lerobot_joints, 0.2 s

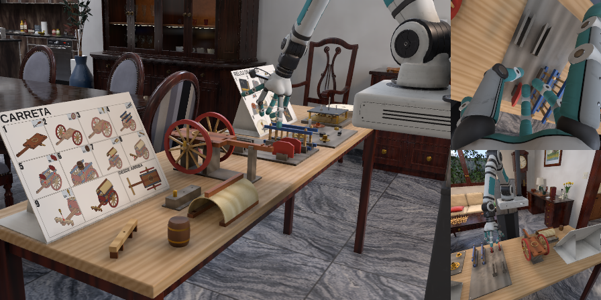R joints 29 32 114 29 16 62, 570 -244 959, 36 -5 -93, -43 -89 -12, 23, tips 0 -20 147, 111 -36 131, 12 16 146, -11 16 146, -112 -36 129. Torso joints 764. Base. Camera -82 1272 1276, 46 -85 -27, -88 -48 3
{"j1.pos": 28.8, "j2.pos": 32.3, "j3.pos": 114.0, "j4.pos": 28.6, "j5.pos": 15.5, "j6.pos": 61.7, "grip.pos": 15, "thumb_x.pos": 0.0, "thumb_y.pos": -19.6, "thumb_z.pos": 146.8, "index_x.pos": 110.8, "index_y.pos": -35.6, "index_z.pos": 131.2, "middle_x.pos": 11.7, "middle_y.pos": 15.9, "middle_z.pos": 146.3, "ring_x.pos": -11.3, "ring_y.pos": 15.6, "ring_z.pos": 146.3, "little_x.pos": -112.4, "little_y.pos": -36.3, "little_z.pos": 129.1, "t1.pos": 764.3, "forward.pos": 0.0, "left.pos": 0.0, "turn_left.pos": 0.0}

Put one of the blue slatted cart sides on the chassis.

{"j1.pos": 34.6, "j2.pos": 34.1, "j3.pos": 113.1, "j4.pos": 36.1, "j5.pos": 16.9, "j6.pos": 39.1, "grip.pos": 15, "thumb_x.pos": 0.0, "thumb_y.pos": -19.9, "thumb_z.pos": 146.8, "index_x.pos": 114.0, "index_y.pos": -36.6, "index_z.pos": 127.9, "middle_x.pos": 11.7, "middle_y.pos": 16.0, "middle_z.pos": 146.2, "ring_x.pos": -11.4, "ring_y.pos": 15.7, "ring_z.pos": 146.3, "little_x.pos": -112.3, "little_y.pos": -36.2, "little_z.pos": 129.3, "t1.pos": 764.2, "forward.pos": 0.0, "left.pos": 0.0, "turn_left.pos": 0.0}
